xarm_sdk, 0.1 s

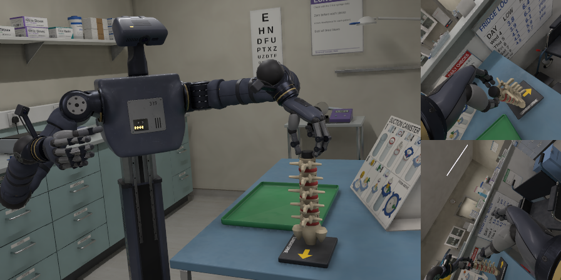R 576 -237 354, 36 92 17, 93 -35 -9, 96, tips 15 -12 123, 21 106 124, 4 106 125, -13 107 122, -28 104 102. L 672 268 264, 0 0 -100, -87 -50 0, 34, tips 15 -22 125, 24 -71 126, 7 -71 126, -10 -40 66, -22 -39 60. Camera 1570 -343 492, -92 36 -17, 38 92 -7
right.set_servo_cartesian([576.4, -236.8, 353.6, -27.7, -78.7, -83.3])
right.set_gripper_position(850)
right.move_thumb(14.9, -12.0, 123.1)
right.move_index(21.1, 105.6, 124.2)
right.move_middle(3.9, 106.3, 125.3)
right.move_ring(-12.5, 106.7, 121.6)
right.move_little(-28.1, 104.4, 102.2)
left.set_servo_cartesian([672.2, 267.7, 263.5, -179.9, -0.2, -60.2])
left.set_gripper_position(304)
left.move_thumb(15.2, -22.1, 124.5)
left.move_index(23.9, -71.5, 125.7)
left.move_middle(6.5, -71.3, 125.6)
left.move_ring(-9.7, -40.2, 65.9)
left.move_little(-21.6, -39.1, 59.7)

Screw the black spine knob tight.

right.set_servo_cartesian([577.0, -237.1, 353.3, -27.7, -78.7, -83.2])
left.set_servo_cartesian([672.5, 267.5, 263.3, -180.1, 0.2, -37.2])
left.set_gripper_position(206)
left.move_thumb(15.2, -27.0, 124.5)
left.move_index(23.9, -65.6, 125.7)
left.move_middle(6.5, -65.4, 125.6)
left.move_ring(-9.8, -39.9, 65.6)
left.move_little(-21.2, -39.1, 58.9)
